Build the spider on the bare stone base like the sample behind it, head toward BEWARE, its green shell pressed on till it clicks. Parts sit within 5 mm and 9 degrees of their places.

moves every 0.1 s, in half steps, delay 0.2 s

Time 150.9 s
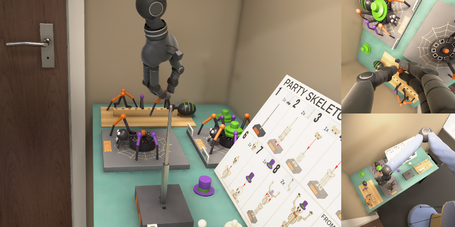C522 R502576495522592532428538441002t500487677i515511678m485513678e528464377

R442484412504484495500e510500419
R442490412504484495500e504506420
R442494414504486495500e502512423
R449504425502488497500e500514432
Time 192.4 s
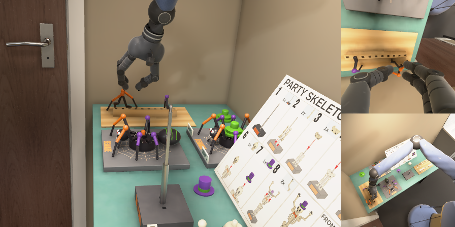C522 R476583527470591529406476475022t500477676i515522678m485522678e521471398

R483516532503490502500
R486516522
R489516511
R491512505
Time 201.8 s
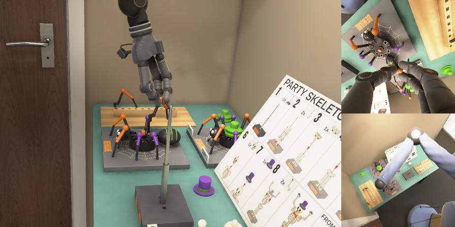C522 R499580483533594492540494591002t500486676i515511678m485511678e516443410

R494514501
R494510501
R497506500
R497502500
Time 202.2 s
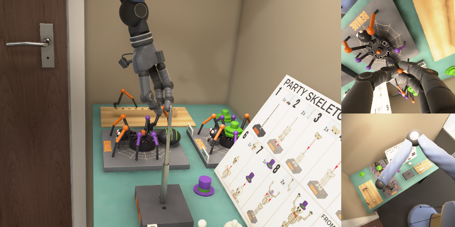C522 R500585482534594491542494591002t500486676i515511678m485511678e516448411

hold
R496498499
hold
hold
hold
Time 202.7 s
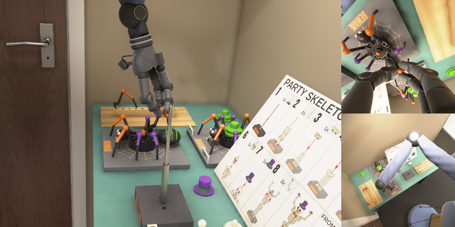C522 R500586483534594491542494591002t500486676i515511678m485511678e516449411

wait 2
R498500499
R498504499
R498504499
R497502500
R497502500
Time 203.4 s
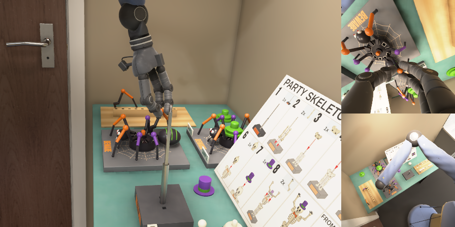C522 R500587482534594491542494591002t500486676i515511678m485511678e516449411

R496502499
R497502498
R497502498e500502500
hold
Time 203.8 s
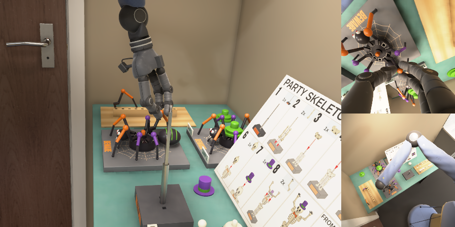C522 R500588482534594491542494591002t500486676i515511678m485511678e516450411

hold
hold
R496500499
R496504499
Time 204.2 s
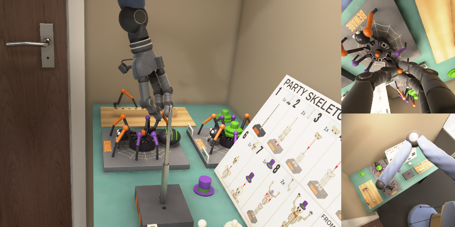C522 R500589482534594491542494591002t500486676i515511678m485511678e516450411

R496506499
R496506499
R497504500
R498502499
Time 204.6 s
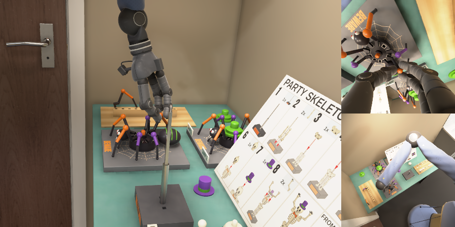C522 R499590482534594491542494591002t500486676i515511678m485511678e515451412

R498500499
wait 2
R497498500t500499500i500501500m500501500
Rt500496500i500505500m500504500
Rt500492501i500509501m500509501
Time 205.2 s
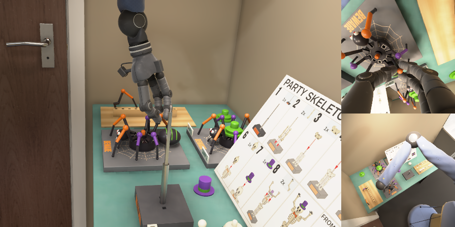C522 R500591482534594491542494591002t500486676i515511678m485511678e515452412

Rt500492501i500510501m500510501
Ri500507500m500507500
Rt500497500
hold
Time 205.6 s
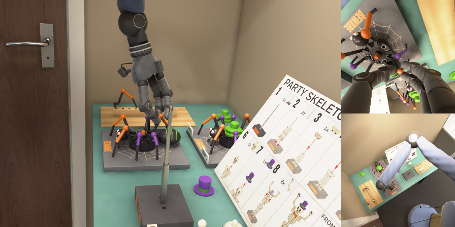C522 R500591482534594491542494591016t500480677i515518678m485518678e515452412

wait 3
R496492499
R492482501
R490472510
R487468523500498500500
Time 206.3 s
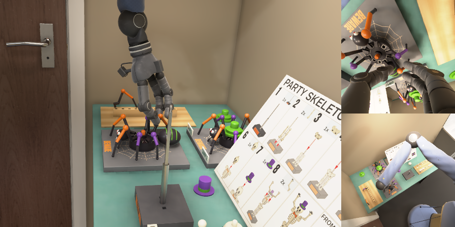C522 R499591482534594491542494591022t500477677i515521678m485521678e515451412

R489470537500490503500e490482515
R493478551500478503500
R500484558500470503500
R502490560500466503500
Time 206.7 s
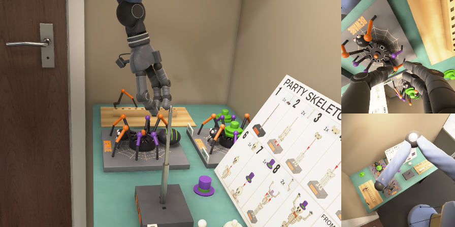C522 R497585487533594492538494592022t500477677i515521678m485521678e514448414

R502494562502464504500
R503496561502464501500e493500512
R503496561502462501500e492498514
R500496561503462500500e492498514
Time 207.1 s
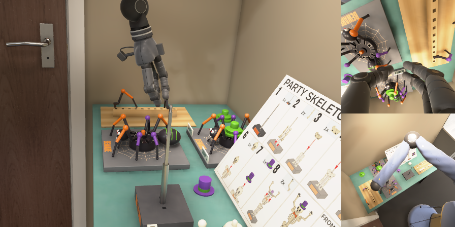C522 R498583501531595500514495599022t500477677i515521678m485521678e512446417

R500498561503464500500
R502498560503464500500
R503498561504462498500
R504500559504462495500e490504515
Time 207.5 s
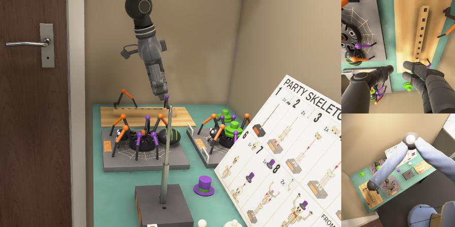C522 R499583515530595509486495599022t500477677i515521678m485521678e509445422

R503502555504466495500e489502517
R502504552502470497500e493520515
R504510546502478497500e501542506
R506516541504486498500e501546506
